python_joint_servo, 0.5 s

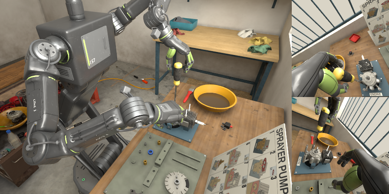R joints 43 42 -30 102 87 -69 -18, 491 -133 1006, -1 34 -94, 54 80 28, 45, tips 15 16 124, 24 77 125, 6 77 125, -10 41 66, -22 39 59. L joints 129 25 -114 118 83 -78 107, 445 79 1102, 0 -1 -100, -96 -29 1, 46, tips 15 -16 124, 21 -78 126, 4 -78 125, -13 -78 122, -28 -80 109. Torso joints 446. Base. Camera 645 -598 1476, -37 71 -60, 89 45 -2
right.servo_j([0.743, 0.738, -0.525, 1.784, 1.516, -1.208, -0.314])
right.gripper.move(0.045)
right.move_thumb(0.015, 0.016, 0.124)
right.move_index(0.024, 0.077, 0.125)
right.move_middle(0.006, 0.077, 0.125)
right.move_ring(-0.010, 0.041, 0.066)
right.move_little(-0.022, 0.039, 0.059)
left.servo_j([2.258, 0.442, -1.988, 2.060, 1.445, -1.369, 1.866])
left.gripper.move(0.046)
left.move_thumb(0.015, -0.016, 0.124)
left.move_index(0.021, -0.078, 0.126)
left.move_middle(0.004, -0.078, 0.125)
left.move_ring(-0.013, -0.078, 0.122)
left.move_little(-0.028, -0.080, 0.109)
torso.move(0.446)
base.move(0.000, 0.000, 0.000)

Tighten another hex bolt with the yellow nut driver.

right.servo_j([0.744, 0.738, -0.525, 1.787, 1.515, -1.208, -0.310])
right.move_little(-0.021, 0.039, 0.059)
left.servo_j([2.253, 0.257, -2.005, 1.878, 1.657, -1.609, 2.272])
left.gripper.move(0.047)
left.move_ring(-0.013, -0.077, 0.122)
left.move_little(-0.027, -0.079, 0.109)
